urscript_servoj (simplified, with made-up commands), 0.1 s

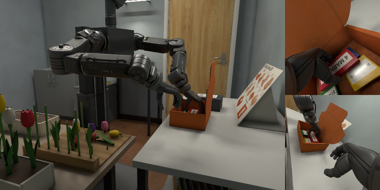R joints 54 67 -59 89 112 -51 -38, 539 -302 193, 0 25 -97, 70 70 18, 40, tips 13 13 105, 18 66 105, 3 66 105, -11 66 102, -23 68 91. L joints 87 6 -118 81 49 -62 102, 569 -31 90, 0 0 -100, -100 -9 0, 48, tips 13 -7 104, 17 -68 105, 3 -67 105, -11 -67 102, -23 -63 92. Torso joints 729. Base. Camera 819 -1019 413, -47 85 -23, 88 48 0
right: servoj([0.9424, 1.1750, -1.0263, 1.5532, 1.9586, -0.8980, -0.6563])
right: rq_move(129)
right: set_thumb([0.013, 0.013, 0.105])
right: set_index([0.018, 0.066, 0.105])
right: set_middle([0.003, 0.066, 0.105])
right: set_ring([-0.011, 0.066, 0.102])
right: set_little([-0.023, 0.068, 0.091])
left: servoj([1.5114, 0.0979, -2.0612, 1.4084, 0.8539, -1.0870, 1.7761])
left: rq_move(103)
left: set_thumb([0.013, -0.007, 0.104])
left: set_index([0.017, -0.068, 0.105])
left: set_middle([0.003, -0.067, 0.105])
left: set_ring([-0.011, -0.067, 0.102])
left: set_little([-0.023, -0.063, 0.092])
set_torso([0.729])
set_base([0.000, 0.000, 0.0000])

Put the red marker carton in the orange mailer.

right: rq_move(130)
right: set_thumb([0.012, 0.014, 0.105])
right: set_little([-0.024, 0.067, 0.092])
left: servoj([1.5130, 0.0979, -2.0603, 1.4088, 0.8555, -1.0879, 1.7748])
left: rq_move(97)
left: set_thumb([0.013, -0.006, 0.104])
left: set_index([0.017, -0.070, 0.105])
left: set_middle([0.003, -0.069, 0.105])
left: set_ring([-0.010, -0.069, 0.102])
left: set_little([-0.023, -0.066, 0.092])
set_base([0.000, 0.000, 0.0001])
